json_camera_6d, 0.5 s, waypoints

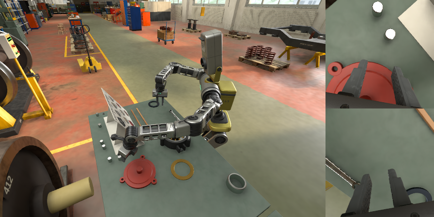R -21 -38 1183, -1 82 58, -100 -5 6, 28. L -199 263 825, -28 70 66, 45 -51 73, 40. Base. Camera 774, 0 -82 -58
{"right": {"position": [-0.021, -0.038, 1.183], "rotation": [-0.084, 0.575, -0.813, -0.996, -0.053, 0.065], "gripper": 0.028}, "left": {"position": [-0.199, 0.263, 0.825], "rotation": [-0.850, -0.499, 0.167, 0.445, -0.514, 0.734], "gripper": 0.040}, "base": [0.000, 0.000, 0.000]}

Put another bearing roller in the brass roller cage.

{"right": {"position": [-0.021, -0.038, 1.183], "rotation": [-0.084, 0.575, -0.814, -0.996, -0.053, 0.065], "gripper": 0.028}, "left": {"position": [-0.256, 0.247, 0.862], "rotation": [-0.850, -0.499, 0.167, 0.445, -0.514, 0.734], "gripper": 0.040}, "base": [0.000, 0.000, 0.000]}
